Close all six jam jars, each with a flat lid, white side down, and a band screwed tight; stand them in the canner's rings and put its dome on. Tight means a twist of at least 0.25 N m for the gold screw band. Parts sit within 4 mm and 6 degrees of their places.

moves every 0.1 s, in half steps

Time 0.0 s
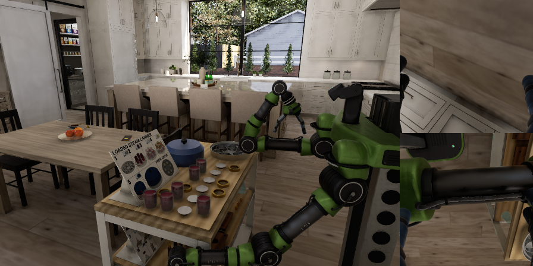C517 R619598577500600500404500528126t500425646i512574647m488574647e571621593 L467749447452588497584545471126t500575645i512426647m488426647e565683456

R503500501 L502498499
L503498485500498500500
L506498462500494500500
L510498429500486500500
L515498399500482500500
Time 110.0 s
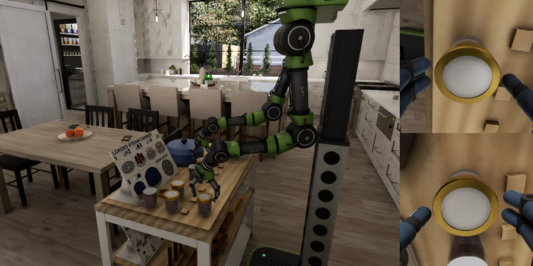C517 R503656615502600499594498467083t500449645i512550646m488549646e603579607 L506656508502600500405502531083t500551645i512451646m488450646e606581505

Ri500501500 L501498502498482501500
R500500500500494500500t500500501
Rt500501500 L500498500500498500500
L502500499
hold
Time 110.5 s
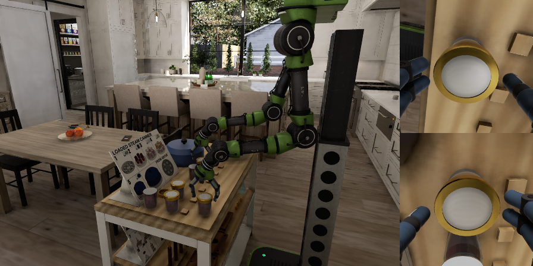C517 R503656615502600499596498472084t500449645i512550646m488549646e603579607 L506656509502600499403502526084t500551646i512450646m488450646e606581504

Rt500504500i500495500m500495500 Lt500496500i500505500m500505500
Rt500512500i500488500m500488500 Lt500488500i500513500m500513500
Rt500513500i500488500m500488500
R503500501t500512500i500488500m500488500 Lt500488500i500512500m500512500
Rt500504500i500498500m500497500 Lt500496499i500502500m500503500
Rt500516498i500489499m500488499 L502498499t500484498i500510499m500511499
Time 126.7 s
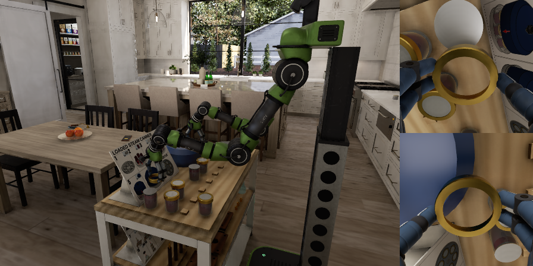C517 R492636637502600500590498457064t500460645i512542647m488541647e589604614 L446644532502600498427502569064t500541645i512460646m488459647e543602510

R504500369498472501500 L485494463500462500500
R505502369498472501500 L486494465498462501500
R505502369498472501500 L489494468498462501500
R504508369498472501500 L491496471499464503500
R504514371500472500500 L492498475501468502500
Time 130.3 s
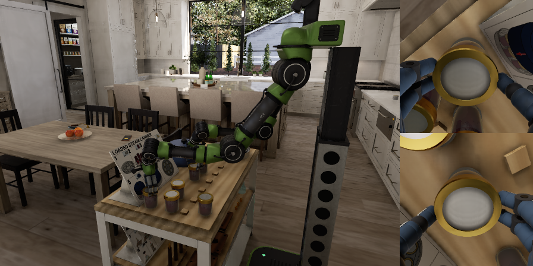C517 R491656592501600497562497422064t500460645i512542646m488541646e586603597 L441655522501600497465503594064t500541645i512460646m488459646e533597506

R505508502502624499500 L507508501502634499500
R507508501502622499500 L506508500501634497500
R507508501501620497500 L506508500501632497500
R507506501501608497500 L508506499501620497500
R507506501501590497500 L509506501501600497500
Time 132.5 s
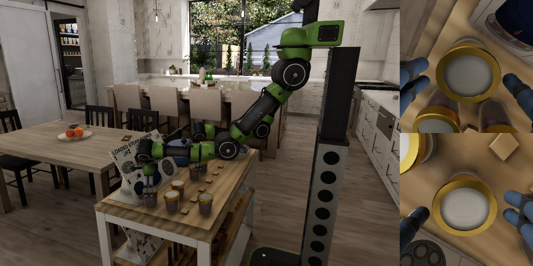C517 R492655591502600498549497413084t500448646i512550646m488550646e585602596 L442655522501600497482503598084t500551646i512450646m488450646e531595505

R503498501499380503500 L503498503501368502500
R503498501499384503500 L503498501501370502500
R503498501501396502500 L503498501501384502500
R501498502501412502500 L501498502499404503500
R501500502499444503500 L501498502499438503500
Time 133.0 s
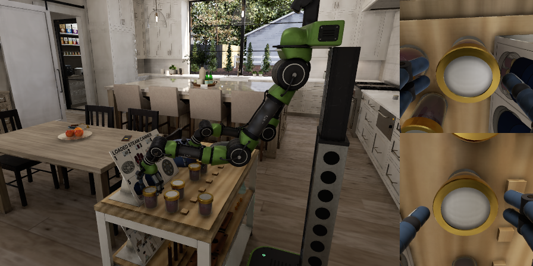C517 R493655591502600500596498472084t500449646i512550646m488550646e594606601 L442655522503600500414503550084t500551646i512450646m488450646e542602508

hold
hold
hold
R504498500500500500500
Rt500504500i500495500m500495500 Lt500496500i500505500m500505500
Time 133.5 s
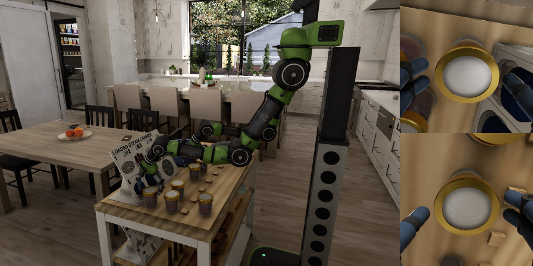C517 R492655591502600500599498490084t500449646i512550646m488550646e595607601 L442655522502600500405502533084t500551646i512450646m488450646e544603508

Rt500512500i500487500m500488500 Lt500489500i500513500m500512500
R503500501m500488500 Lt500489500m500512500
Rt500512500i500488500m500488500 Lt500489500i500512500m500512500
Rt500504500i500497500m500497500 Lt500496499i500502500m500502500
Rt500516498i500488499m500489499 Lt500484498i500511499m500510499
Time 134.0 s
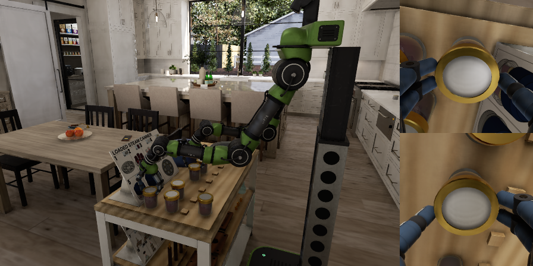C517 R492655591502600500599498490067t500457646i512541647m488541647e595607601 L442655522502600500406502533067t500544646i512459646m488460647e543603508

Rt500527494i500479497m500481497 Lt500472494i500519497m500518497
Rt500531492i500476496m500478496 Lt500470493i500522496m500522496
R503500501500504500500t500531492i500474495m500475495 L503498501500504500500t500469492i500526495m500525495
R504500500500526500500i500473495 L503500501500528500500m500526495
R505504502500554500500 L504502500500560500500i500527495
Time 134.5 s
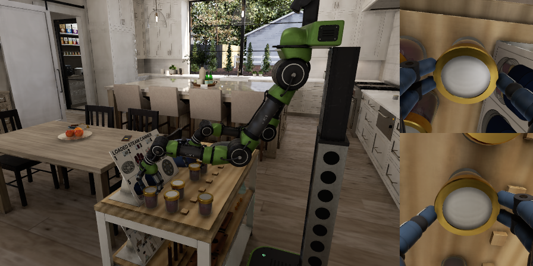C517 R493655591502600499598498481064t500459645i512541646m488540646e594607601 L442655522503600499409503542064t500541645i512459646m488460646e543603508

R504506500500584500500 L504504500500592500500
R503506501500604500500 L504506499501616502500
R503506501502616499500 L502506499501628502500
R503506501502620499500 L500506500503632501500
R503506501502622499500 L500506500502634499500
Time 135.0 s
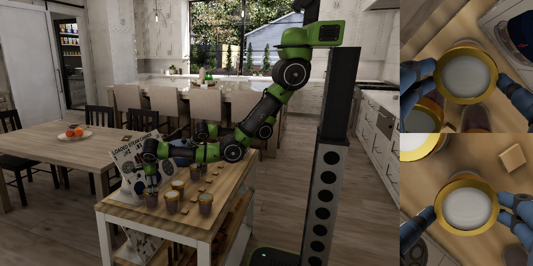C517 R493655592501600497554497416064t500459645i512541646m488540646e587603597 L442655522500600496475504597064t500541645i512460646m488460646e534597505

R504506500502622499500 L502506499502634499500
R504506500502622499500 L502506499502634499500
R504506500502618499500 L503504501503632497500
R504506500502606499500 L503504501503618497500
R504506500501588497500 L505504502501598497500
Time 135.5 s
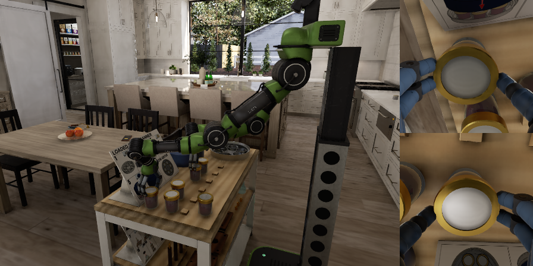C517 R493656592498600498471498404064t500459645i512540646m488540646e574595594 L442656522498600498566503575064t500541645i512460646m488460646e517582506

R503506501501558497500 L505504502501562497500
L505504502501532497500
R503504501
hold
L505504502499500498500
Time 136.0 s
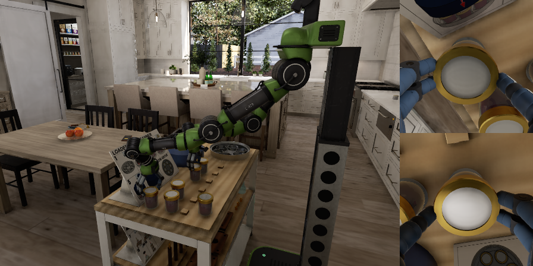C517 R493656592499600498454498411064t500459645i512540646m488540646e570592594 L442656522498600499580502560064t500541645i512460646m488460646e512576508

Rt500524495i500480497m500482497 Lt500477496i500520497m500519497
Rt500508500i500493500m500494500 L504502500t500492499i500507499m500507499
R504502500t500499500i500501500m500501500 L504500500t500501500i500499500m500499500
R504500500t500498500i500502500m500502500 L504498499t500502500i500498500m500498500
R504498499500496500500t500497500i500503500m500503500 L504496499500494500500t500503500i500497500m500497500
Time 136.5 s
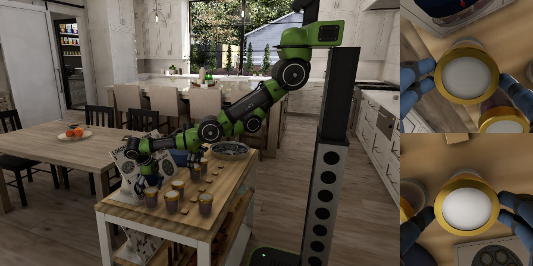C517 R493656592499600498454498411068t500457645i512542646m488542646e570592594 L442656522498600499580502560068t500544645i512458646m488458646e512576508

R504498499500474500500t500496500i500504500m500504500 L506496498500470500500t500503500i500496500m500496500
R506496498500446500500t500492500i500508500m500508500 L506496500500440500500t500508500i500492500m500492500
R506496498500416500500i500506500 L506496500500408500500
R504496499500396500500t500496500 L504496500500384500500
R503498501500384500500m500502500 L504496500500372500500t500501500
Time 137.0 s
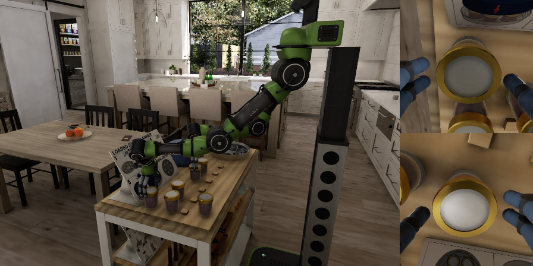C517 R493655591501600498505498400083t500449645i512549646m488550646e577597594 L442655521500600497532503595085t500552645i512451646m488451646e521586505

R503500501501382502500 L504498500501368502500
R501500504499380503500 L503498503501368502500
R503500503499380503500 L503498503501368502500
R503498501498380501500 L503498503501368502500
R503498501501384502500 L503498501501370502500
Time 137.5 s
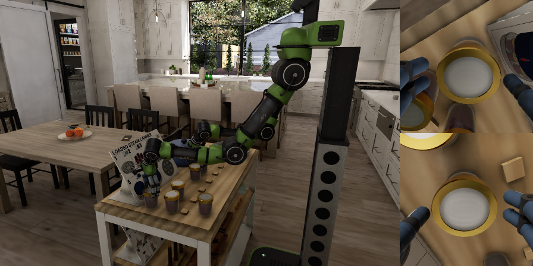C517 R494655591503600498583497444084t500449645i512550646m488550646e591605598 L442655521503600498436503577085t500552645i512450646m488450646e537599506

R501498502501396502500 L503498501499384503500
R501498502499414503500 L501498502499404503500
R501498502499444503500 L501498502499438503500
hold
hold
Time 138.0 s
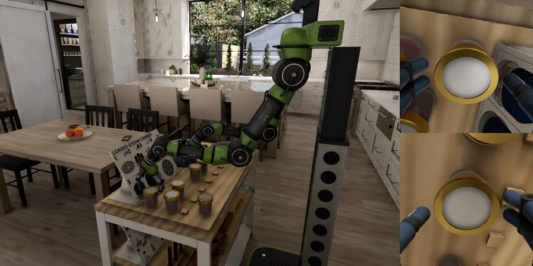C517 R493655591502600500599498490084t500449645i512550646m488550646e595607601 L442655522502600500405502532085t500552645i512450646m488450646e543603508

R503500501
hold
Rt500505500i500495500m500495500 Lt500494500i500505500m500505500
Rt500513500i500488500m500487500 Lt500486500i500513500m500513500
Rt500513500i500488500
Rt500513500i500488500m500488500 Lt500488500i500512500m500512500
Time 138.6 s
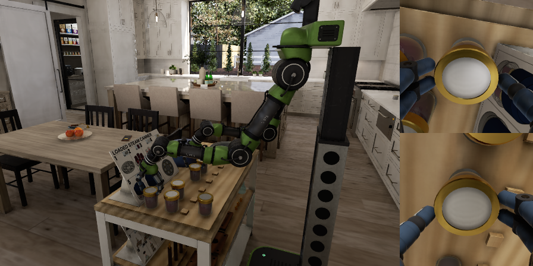C517 R493655591502600500599498490068t500457645i512542646m488542646e595607601 L442655522502600499405502532068t500543645i512459646m488458646e544603508

Rt500505500i500496500m500497500 Lt500495500i500502500m500503500
Rt500517498i500488499m500489499 Lt500483498i500510499m500511499
Rt500528494i500479497m500480497 Lt500471494i500518497m500520497
Rt500530492i500476496m500477496 Lt500469492i500521496m500522496
R504498500500504500500t500531492i500474495m500475496 L503498501500504500500t500468492i500524496m500526496
R505500502500530500500m500475495 L504500500500522500500m500526495
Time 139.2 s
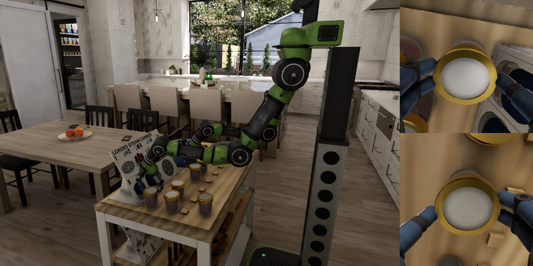C517 R493655591502600500599498490064t500460645i512542647m488541646e595607601 L442655522502600499405502533064t500541645i512460646m488459646e544603508

R505504502499564498500 L504502500500544500500
R504506500499598498500 L504504500500568500500
R504506500500622500500 L503506501500584500500
R503506501502634499500 L501506502501594502500
R503506501502640499500 L501506502503598501500
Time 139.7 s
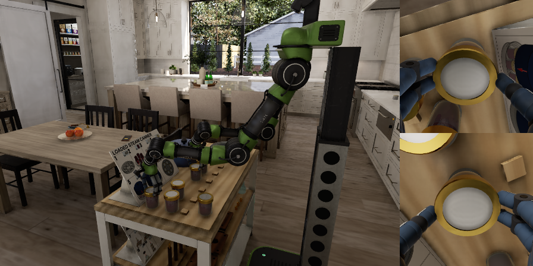C517 R494656591501600497568497426064t500460645i512541647m488541646e589604598 L442656522502600497433503574064t500540645i512460646m488459646e539601506

R503506501502640499500 L501506502502598499500
R503506501502638499500 L501506502502596499500
R503506501501624497500 L501506502502586499500
R503506501501604497500 L501506502502572499500
R503504501501566497500 L501506502502548499500
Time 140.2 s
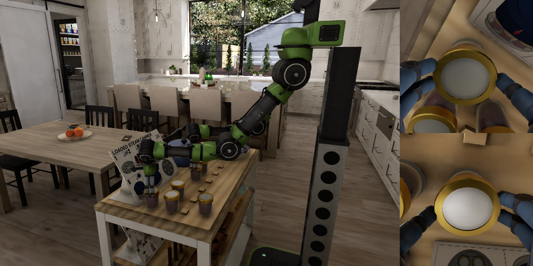C517 R494656592498600498476498403064t500460645i512541646m488540646e575595594 L442656522500600497495503600064t500540645i512460646m488459646e529594505

hold
hold
hold
hold
R502504499t500516498i500487499m500487499 L502504499t500484498i500513499m500514499
R502502499t500499500i500499500m500499500 L504502499t500501500i500501500m500501500
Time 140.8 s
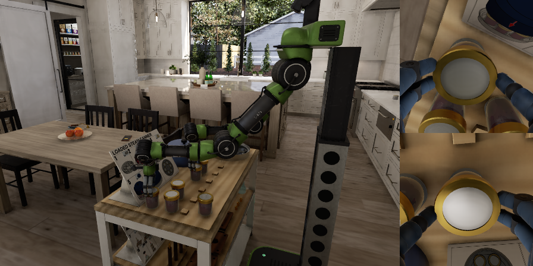C517 R494656592499600498463498407065t500459645i512542646m488541646e572593594 L442656522500600498505502600065t500541645i512460646m488459646e527592505

R504500499t500499500i500501500m500501500 L504500500t500501500i500499500m500499500
R504498500499494498500t500498500i500503500m500503500 L504498500500496500500t500502500i500497500m500497500
R506498500499470498500t500497500i500504500m500504500 L506496500500478500500t500502500i500496500m500496500
R506498498498438501500t500492500i500508500m500508500 L510496498500456500500t500508500i500492500m500492500
R505498496498402501500t500491500 L510496498500432500500t500509500
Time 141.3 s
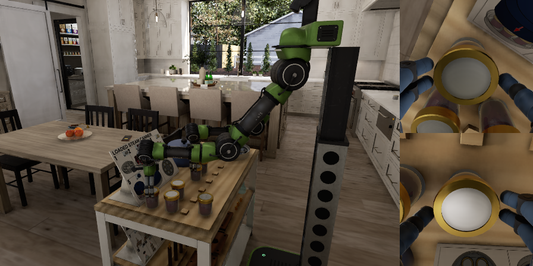C517 R494656591500600497486498401077t500453645i512548647m488547646e575596594 L443656522501600498488502599077t500547645i512454647m488453646e530595505

R504496499498378501500t500494500i500504500 L508496499501416502500t500506501m500496500
R504498500500364500500 L505496502501406502500
R503498501501362502500 L503498501499404503500
R501500502501360502500 L501498502498402501500
R501498502499364503500 L501500502500404500500
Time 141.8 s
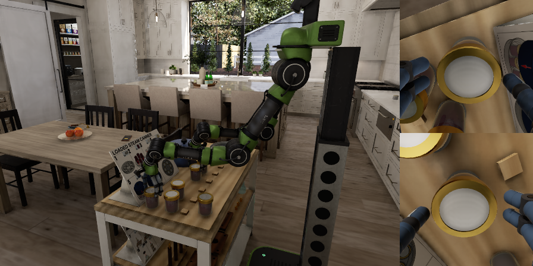C517 R494656591503600499578497437084t500449645i512550647m488550646e590604597 L443656522502600498426503567084t500551646i512451646m488450646e541602506

R501498502499378503500 L501498504501414502500
R501498502497398503500 L503498501501430502500
R501498502499436503500 L501496502499456503500
R501498502499468503500
hold
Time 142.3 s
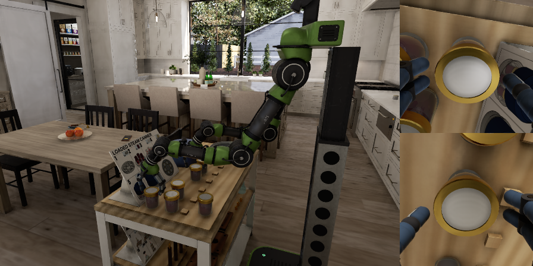C517 R494656591502600500599498490084t500449645i512550647m488550646e596607601 L443656522502600499405502533084t500551646i512451646m488450646e545603508

hold
L503498501500500500500
Rt500506500i500496500m500495500 Lt500496500i500505500m500505500
Rt500513500i500488500m500487500 Lt500488500i500512500m500512500
Rt500513500i500488500 Li500512500m500512500
Rt500513500i500488500m500487500 Lt500488500i500512500m500512500
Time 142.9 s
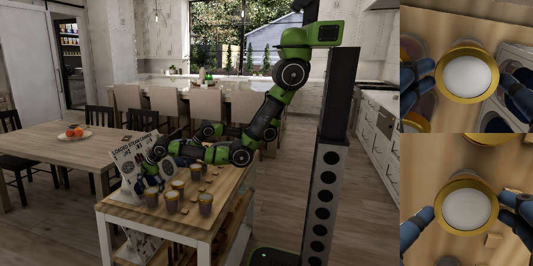C517 R494656591502600500599498490068t500457645i512542647m488542646e596607601 L443656522502600499405502532068t500544646i512459646m488458646e545603508

Rt500505500i500498500m500497500 Lt500496500i500503500m500503500
Rt500517498i500489499m500488499 Lt500484498i500510499m500511499
Rt500528494i500481497m500479497 Lt500473494i500519497m500520497
Rt500531492i500478496m500476496 Lt500469492i500522496m500523496
R504500500500504500500t500531491i500475495m500474495 L504498500500504500500t500468492i500525495m500526495
R504502500500524500500t500531492 L504500500500526500500
R504504500500548500500t500530492m500473495 L506502500500552500500
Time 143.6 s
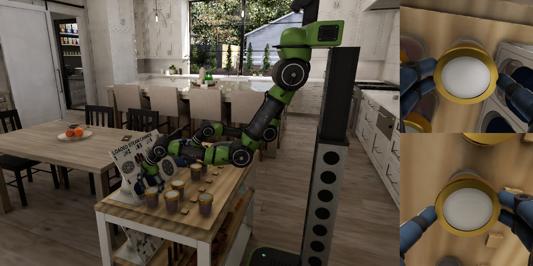C517 R494656591502600500599498488064t500460645i512541647m488542646e596607601 L443656522502600499406502534064t500541645i512460647m488459646e545603508

R504506500500574500500 L504504500500580500500
R504506500500592500500 L502506499500600500500
R504506500501602502500 L502506499500612500500
R504506499501606502500 L502506499502616499500
R502506499503608501500 L501506502502618499500
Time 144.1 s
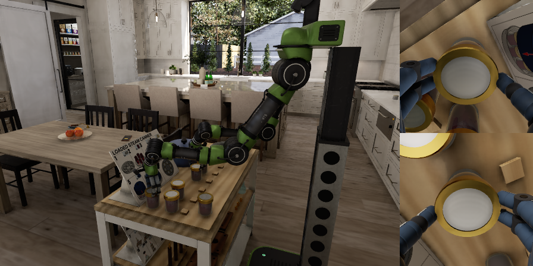C517 R495656591501600497569497428064t500460645i512541646m488541646e591605598 L444656522501600497455503589064t500541645i512460646m488459646e537599506

R502506499502606499500 L500506500502616499500
R502506499502594499500 L501504502502604499500
R502506499502580499500 L503506501502588499500
R504512500502558499500 L504512500502562499500
R507518501502542499500 L507518501502544499500
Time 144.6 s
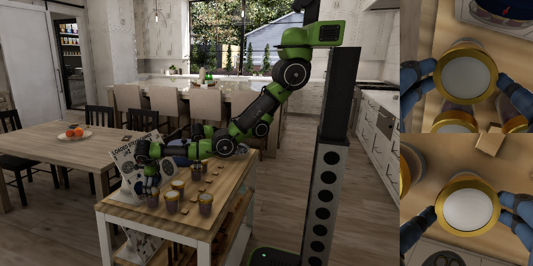C517 R495656591500600497509497400064t500460644i512541646m488541646e581599595 L443656522499600498527502596064t500541645i512460646m488459646e525590505

R510524503502538499500 L509522501499538498500
R510526503501544497500 L509526501499544498500
R508526503501550497500i500476496m500475495 L509526501499550498500
R505526502501548497500 L509526501500550496500
R505524502501534497500 L509526501500536496500
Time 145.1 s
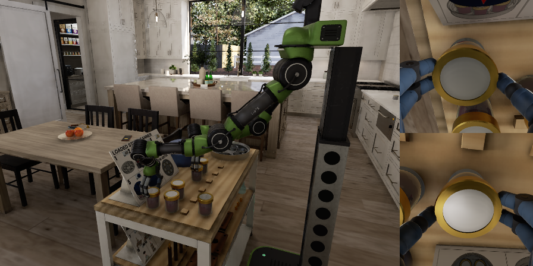C517 R496657591498600497481497402064t500461644i512542646m488542646e576596594 L444657522497600498553503585064t500540645i512460646m488459646e519585506

L508524499
R505522502501508497500
hold
hold
R505516502t500523496i500481498m500480498 L506516500t500477495i500519497m500520497
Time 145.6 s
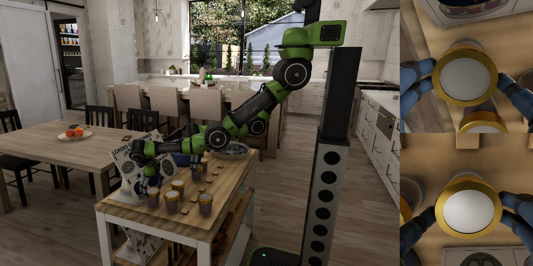C517 R496657591498600497471497404064t500461644i512542646m488542646e575595594 L444657522498600499562502579064t500540645i512460646m488459646e518583506

R504510500t500508499i500493500m500493500 L506510500t500492499i500507500m500507500
R504506500t500499500i500501500m500501500 L504504500t500501500i500499500m500499500
R504498500501502497500t500498500i500502500m500502500 L504496500t500502500i500498500m500498500
R504488500t500497500i500503500m500503500 L504478500t500503500i500497500m500497500
R504472500500498500500t500496500i500504500m500504500 L510456498498496501500t500503500i500496500m500496500
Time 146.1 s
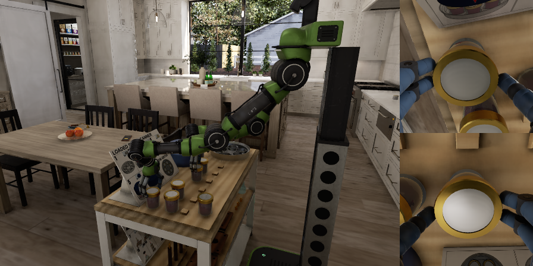C517 R495657591499600498470498405069t500458644i512545646m488544646e575596594 L444656522499600499563502578070t500543644i512458646m488456646e519584506

R506452500500488500500t500490501i500508501m500508501 L527438487498474501500t500509500i500492500m500492500
R504440494500478500500i500506501m500505501 L551432471500448500500t500508501m500495500
R491444471500474500500t500494501i500503500 L581448450500434500500t500506501
R477460442500472500500 L606470436500434500500t500501501i500498500
R466476421500454500500i500499500 L617488427500442500500
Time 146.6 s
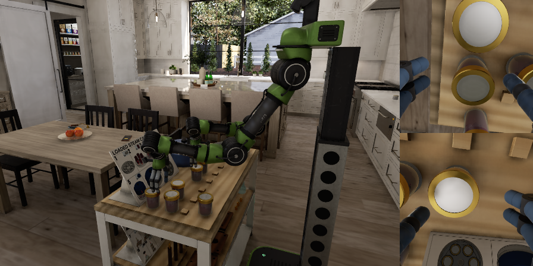C517 R493646584500600498487498401084t500449645i512550646m488550647e575595592 L458645513499600498528503596084t500551645i512450646m488451646e536599502

R462488412500432500500 L621496426502450499500
R460492411500416500500 L623498425501452497500
R460494411498412501500 L623498425499450498500
R462496412498410501500 L625498424499440498500
R462498410499410503500 L625500424499428498500
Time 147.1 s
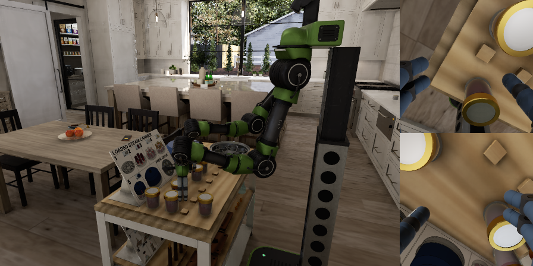C517 R484645564502600498548497412084t500449645i512550647m488550647e572590583 L485644496500600498488502599084t500551646i512450646m488451646e565611499

R462498410499408503500 L625502424499418498500
R462498410499410503500 L625502424499412498500
R463498418499412503500 L621502426500410500500
R468500425498416501500 L616504430498410501500
R474500441496428501500 L595506442497424499500
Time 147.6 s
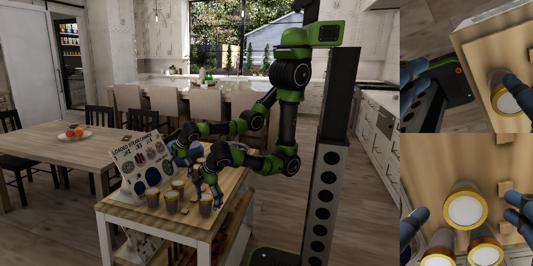C517 R475645546503600500592497462084t500449645i512550647m488550647e568585577 L511645479501600500428501570084t500551646i512450646m488451646e592614507

R481500458496446501500 L572508458497442499500
R491500478497468503500 L542506475497466499500
R496500491
hold
hold
hold
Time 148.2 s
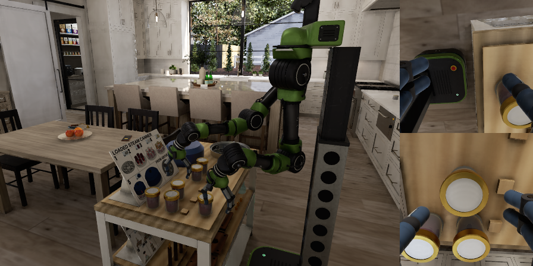C517 R473645541502600499598498480084t500449645i512550647m488550647e567583576 L518646474502600499416502554084t500551646i512450646m488451646e600613513

hold
hold
hold
R505498502
hold
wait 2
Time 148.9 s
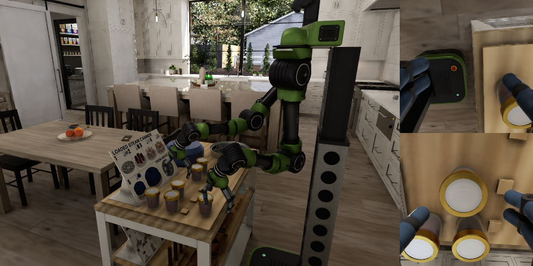C517 R473645542502600499598498480084t500449645i512550647m488550647e567584576 L518646474502600499416502554084t500551646i512450646m488451646e600613513

R501532502
R499566503
R499588503
R500582500500500500500
R503556501
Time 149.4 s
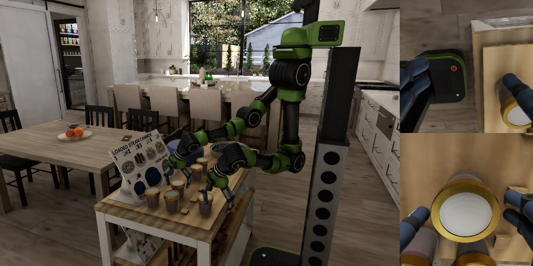C517 R473659542503600500598497480084t500449645i512550647m488550647e564579575 L517646474502600499416502554084t500551646i512450646m488451646e600613513

hold
R503506501
hold
hold
hold
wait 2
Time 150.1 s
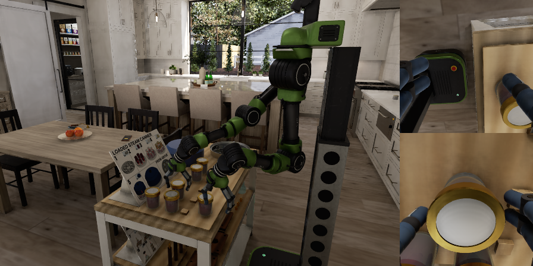C517 R473662542502600500598498480084t500449645i512550647m488550647e563577574 L518646474502600499416502554084t500551646i512450646m488451646e600613513

Rt500509500i500492500m500492500
Rt500513500i500488500m500488500
Rt500513500i500488500m500488500
Rt500512500i500488500m500488500
Rt500499500i500488500m500488500
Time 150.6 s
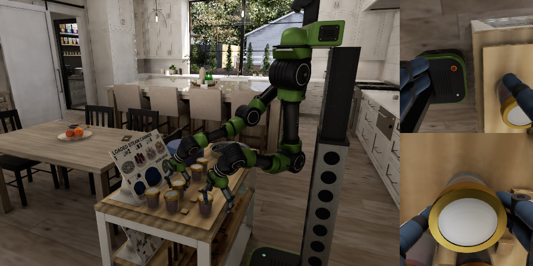C517 R472662542502600499598498480060t500461645i512538647m488538647e563577574 L517646474502600499416502554084t500551646i512450646m488451646e600613513

Rt500505500i500497500m500497500
Rt500517497i500489498m500489498
Rt500530492i500483496m500483496
R503482503t500532491i500479495m500479495
R505454502t500532491i500476495m500476495
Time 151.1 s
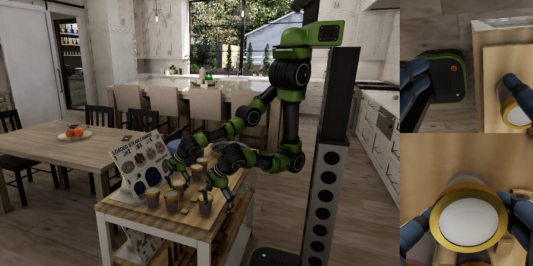C517 R473661542502600499598497480057t500463645i512538647m488537647e563578574 L517646474502600499416502554084t500551646i512450646m488451646e600613513

R512422513t500530491i500475494m500475494
R523394530500502500500t500530492
R539394555500504500500
R553408578500506500500
R565432597500506500500
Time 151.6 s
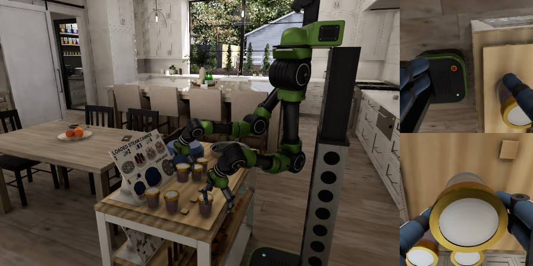C517 R479641552501600499597498477057t500463645i512537647m488537647e574591581 L518646474502600499416502554084t500551646i512450646m488451646e600613513

R570450605501508497500
R574468610501510497500
R575480612501510497500
R576488614500512500500
R576494614500514500500
